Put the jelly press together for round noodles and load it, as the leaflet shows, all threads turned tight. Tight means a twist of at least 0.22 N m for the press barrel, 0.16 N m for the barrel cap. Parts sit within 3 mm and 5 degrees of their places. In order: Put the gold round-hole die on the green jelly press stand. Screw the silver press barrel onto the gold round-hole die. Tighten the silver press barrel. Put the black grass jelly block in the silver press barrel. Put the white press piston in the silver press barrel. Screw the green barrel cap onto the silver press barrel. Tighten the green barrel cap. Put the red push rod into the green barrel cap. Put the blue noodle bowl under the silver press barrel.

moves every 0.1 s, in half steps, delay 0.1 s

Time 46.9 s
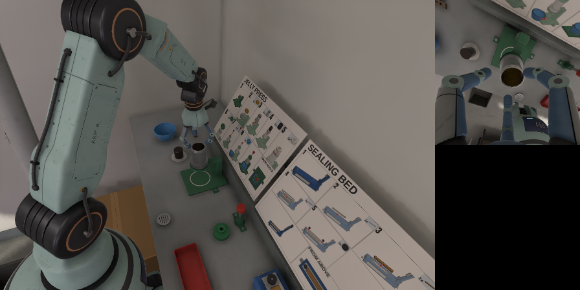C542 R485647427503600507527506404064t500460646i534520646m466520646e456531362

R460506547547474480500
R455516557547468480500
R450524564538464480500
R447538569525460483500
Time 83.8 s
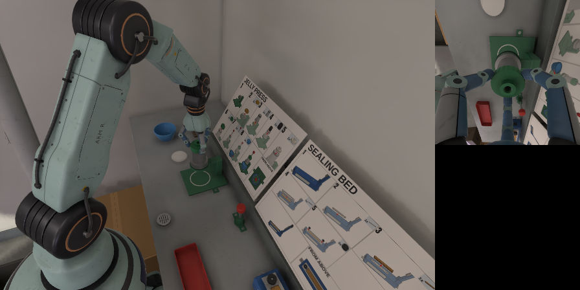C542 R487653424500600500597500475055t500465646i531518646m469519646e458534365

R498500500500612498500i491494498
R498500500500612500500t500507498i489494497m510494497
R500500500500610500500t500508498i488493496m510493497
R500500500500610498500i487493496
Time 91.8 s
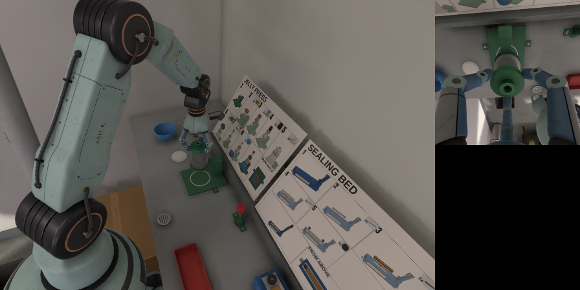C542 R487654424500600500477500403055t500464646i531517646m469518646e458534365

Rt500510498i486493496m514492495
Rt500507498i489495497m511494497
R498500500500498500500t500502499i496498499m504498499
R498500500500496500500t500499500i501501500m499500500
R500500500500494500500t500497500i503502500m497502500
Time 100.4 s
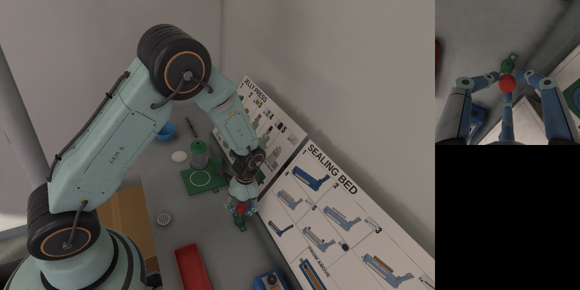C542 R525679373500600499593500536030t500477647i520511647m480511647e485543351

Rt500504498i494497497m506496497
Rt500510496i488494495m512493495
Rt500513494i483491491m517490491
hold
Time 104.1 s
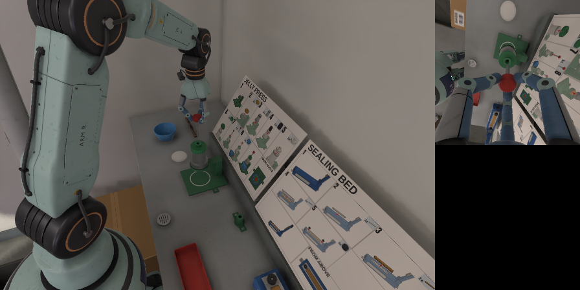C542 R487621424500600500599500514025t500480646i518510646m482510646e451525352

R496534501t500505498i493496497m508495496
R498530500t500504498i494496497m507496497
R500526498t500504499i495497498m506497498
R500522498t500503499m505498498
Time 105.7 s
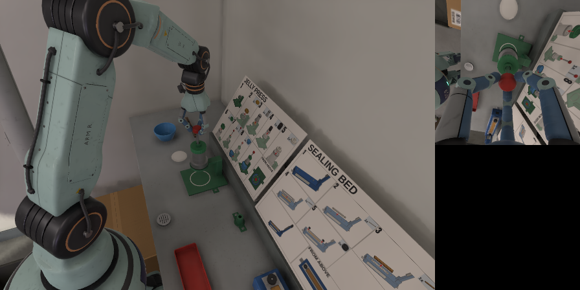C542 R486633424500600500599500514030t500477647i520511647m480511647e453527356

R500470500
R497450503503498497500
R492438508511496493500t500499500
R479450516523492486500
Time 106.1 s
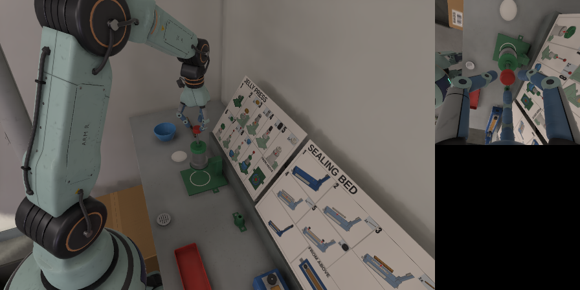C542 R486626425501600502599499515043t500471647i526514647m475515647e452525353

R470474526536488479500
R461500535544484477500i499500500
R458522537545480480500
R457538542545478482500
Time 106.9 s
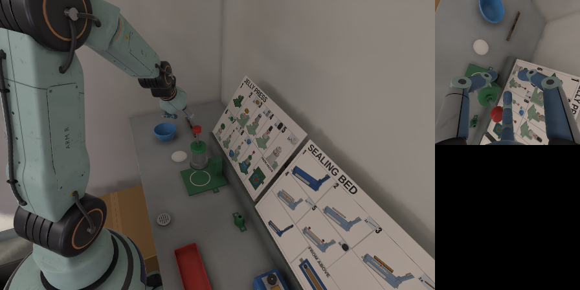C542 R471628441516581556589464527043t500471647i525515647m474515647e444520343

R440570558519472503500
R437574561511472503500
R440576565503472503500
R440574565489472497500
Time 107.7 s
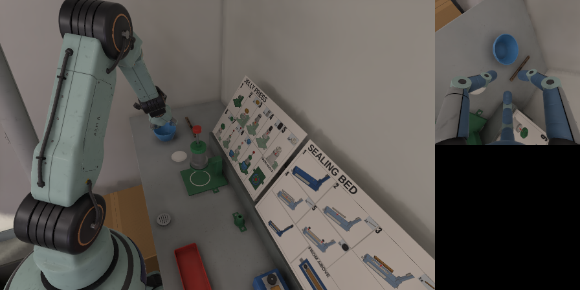C542 R447657467496579561572460557043t500471647i525515647m474515647e445538377

R479524522486494487500
R478526526486494485500
R466538537480494476500
R456554548473494466500
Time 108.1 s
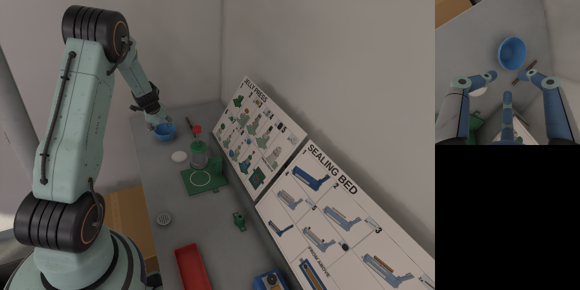C542 R442663472502586551564460565043t500471647i525515647m474515647e441543384

R455560549475496465500
R459558541481498472500
R474544527490498484500
R487534514
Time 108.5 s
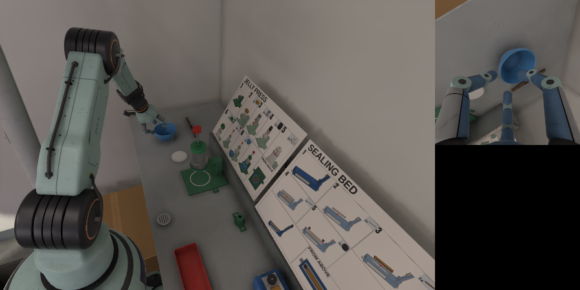C542 R433676482521591535553459575043t500471647i525515647m474515647e429558397

R495518505
hold
hold
hold
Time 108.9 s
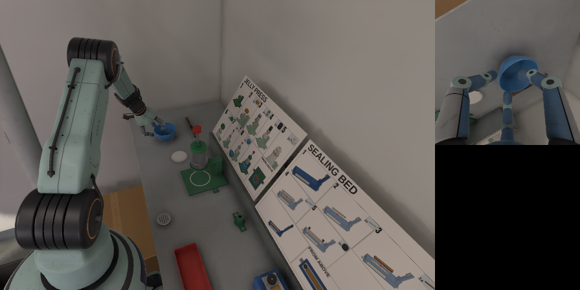C542 R431680484523591534551459576043t500471647i525515647m474515647e427563400

R502514501t500505500i495497500m505497500
R505528505
R506536509t500505500i495497500m505497500
R506538509i497498499m503498499
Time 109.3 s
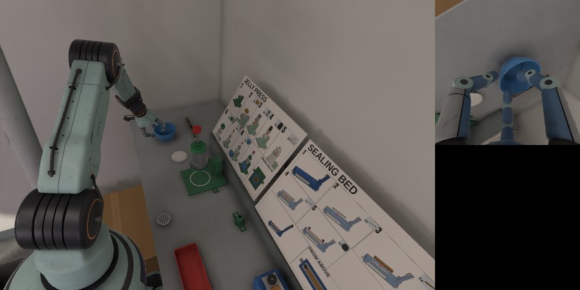C542 R432683484523591534551459576036t500474647i522513647m477513647e427565401

R503534505t500503499i495497498m504497498
R503522503500498502500i497498499m503498499
R500510502t500503499i497498499m503498499
R500504500500500500500
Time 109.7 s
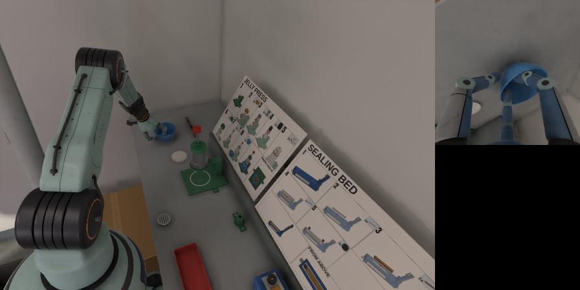C542 R433690485522591534551460576027t500478646i517510646m481511646e428570404

Rt500501500m501500500
Rt500501500i498499500m502499500
Rt500499501i502501501m499501501
hold
R500500498t500503501i497499501m503498501
Rt500505500i497498500
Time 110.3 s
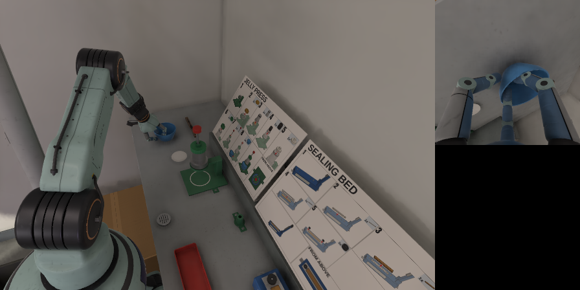C542 R433691485522591534551460576025t500479646i517510646m483510646e428571404

R497500497t500505500i496498500
R497502497t500505500i496497500m505497500
Rt500505500i496498500m505497500
R500500498t500505500i496497500m505497500
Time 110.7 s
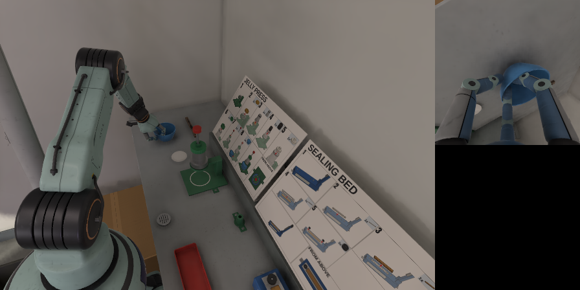C542 R432691485522591534551460576015t500484647i513508647m486508647e428570404

R503494495i495497500m505497500
R506482490t500500499m505497500
R516474475500504500500i495497499m505496499
R531476453500512500500t500500499i495496499m505497499
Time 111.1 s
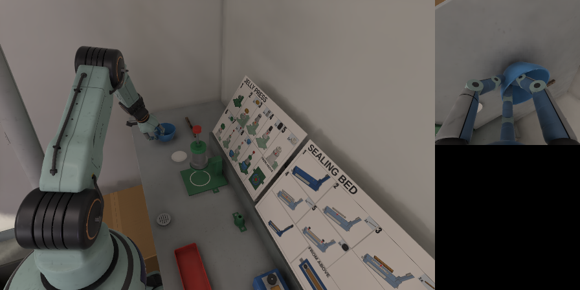C542 R433689484522591534551460576006t500486647i509506647m492505648e428569403

R543482433500520500500t500506498i496497497m504497497
R551492423500530500500t500510497i493495495m508495495
R554498418500538500500t500512495i489494492m511493492
R555500416500546498500t500511495
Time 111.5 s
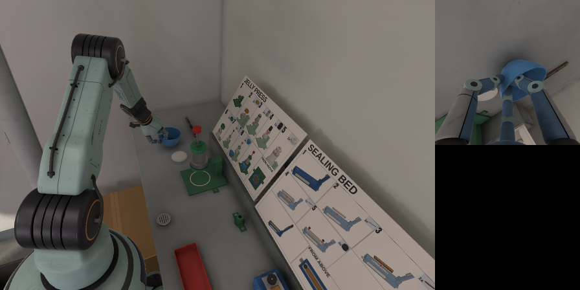C542 R441685470527591531561459568003t500487647i507504646m494503647e432559398

R554500418498550499500
R551500423498550499500i490495494
R548500428498546499500
R546500431500542500500
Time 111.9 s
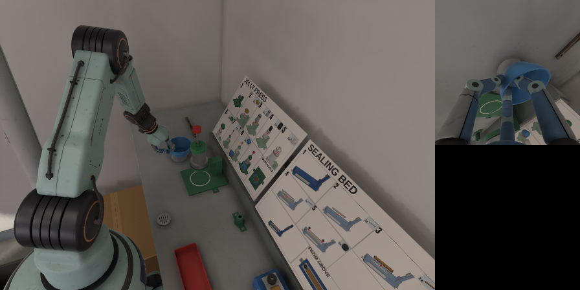C542 R453685452536591519581460542001t500488647i506503645m495503646e437554394

R542500436500536500500
R541500440498526499500
R540500445498516499500
R538500447
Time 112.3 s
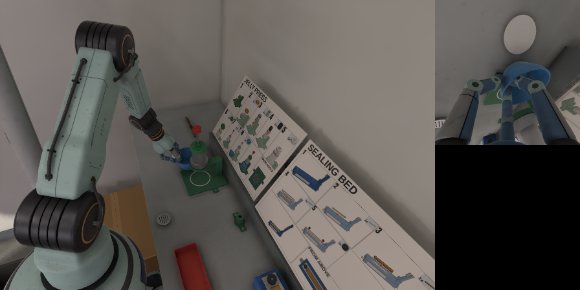C542 R463686437539592509590460519001t500488647i506503645m495503646e441551391

R533500450
R530500455
R526498463
R519500470
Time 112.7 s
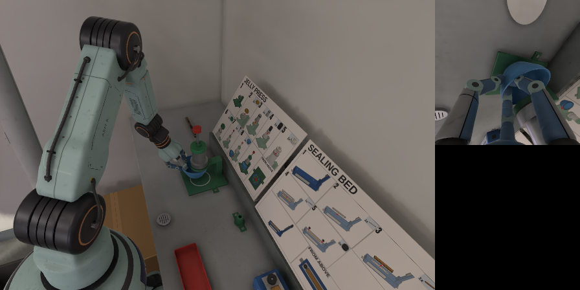C542 R470686426540592508590460517001t500488647i506503645m495503646e447548387

R512502481
R504506493
R502506500
R500504500
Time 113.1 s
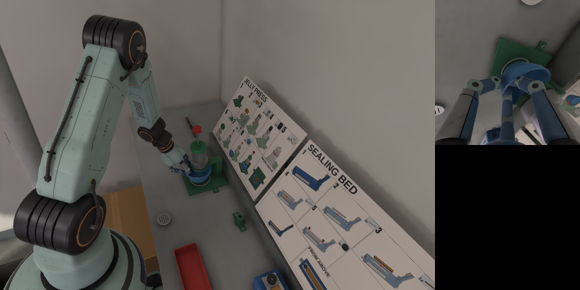C542 R473686422540592508590460517001t500488647i506503645m495503646e449547386

R500502500
R500502500
hold
hold
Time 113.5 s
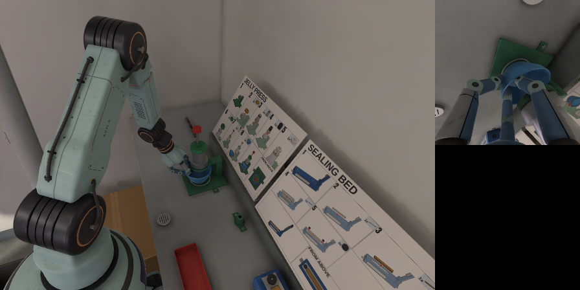C542 R473687422540591507590460517001t500488647i506503645m495503646e449548386

hold
Rm510495494
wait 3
R506502500
R510504499
R506506500
R502506500
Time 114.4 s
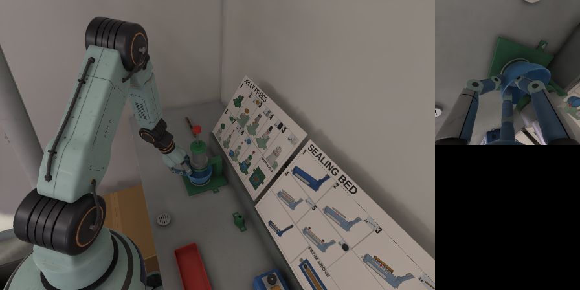C542 R475687422540592507590460517001t500488647i506503645m495503646e450549387

R500504500
hold
hold
R500500500t500508496i492497496m508496495
Rt500503499i497499499m503499499
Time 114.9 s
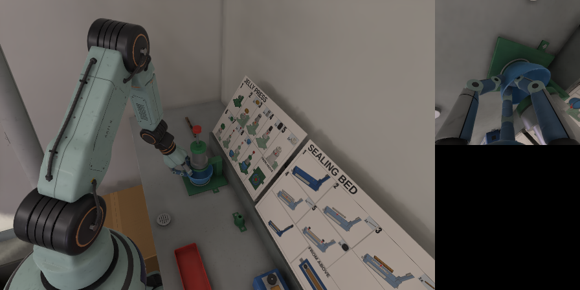C542 R475688422540592507590460517001t500488647i506503645m495503646e450549387

Rt500499500i501500500m499501500
R502498500t500497500i503501500m497501500
Rt500495499i504502499m496502499
Rt500489499i510506500m488507500
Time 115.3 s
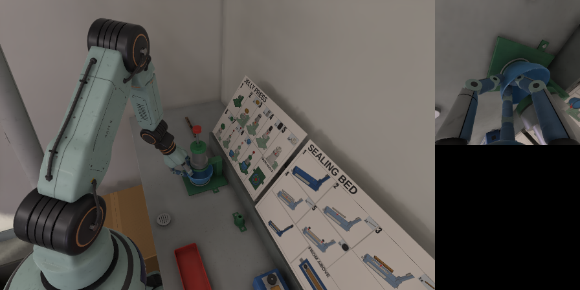C542 R475688422540591507590460517006t500485647i508504646m493504646e450549387

Rt500490499i510506500m488507500
Rt500496500i508505501m491505501
Rt500501500
hold
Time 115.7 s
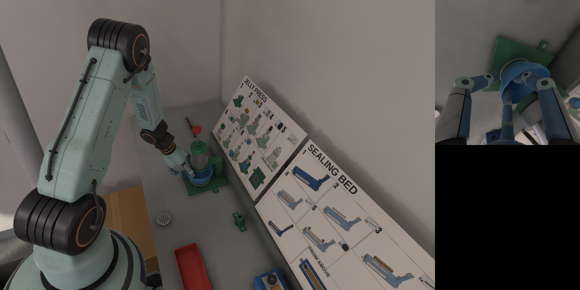C542 R475688422540591507590460517028t500476646i518510646m482510646e450549387

hold
Rt500501500
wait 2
R500498500
R498484500
R489466499
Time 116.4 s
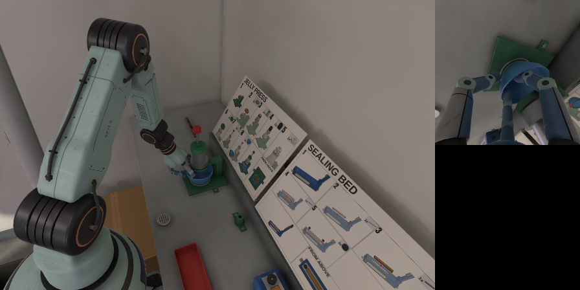C542 R475688422540591507590460517027t500478646i519510646m481511647e450549387

R469450493501500498500
R450442490500500494500
R426442486504502483500
R411446483506502467500
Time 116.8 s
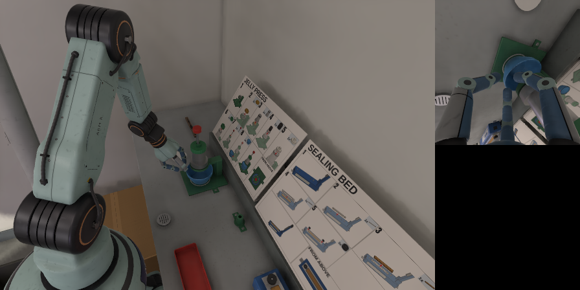C542 R467676420543590508588456516027t500478646i519510646m481511647e444541381

R411452483508500457500
R420462485507500455500
R440472490506500459500
R462484495505500470500
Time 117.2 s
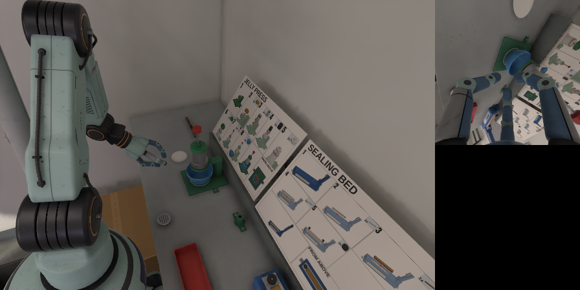C542 R449666417568572513571431513027t500478646i519510646m481511647e424539381

R483494496504502484500
hold
R500500500500500498500
hold
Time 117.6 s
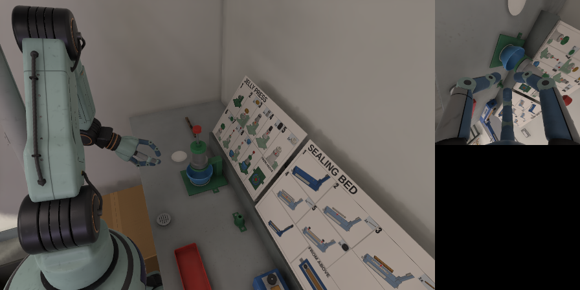C542 R446664416575564514564424511027t500478646i519510646m481511647e416542383

hold
hold
hold
hold
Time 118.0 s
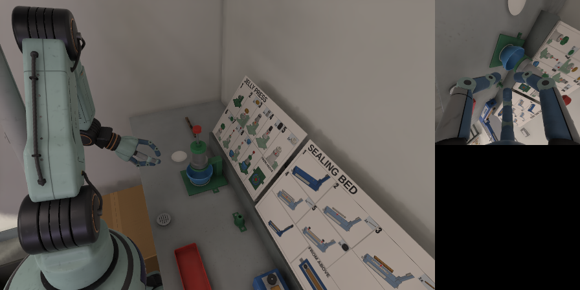C542 R446664417575564514563423511027t500478646i519510646m481511647e416542384

hold
hold
hold
hold
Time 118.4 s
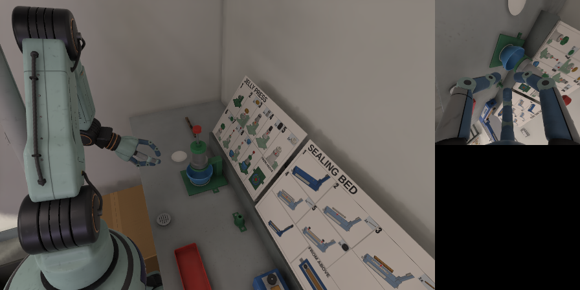C542 R446664417575564514563423511027t500478646i519510646m481511647e416542384

done
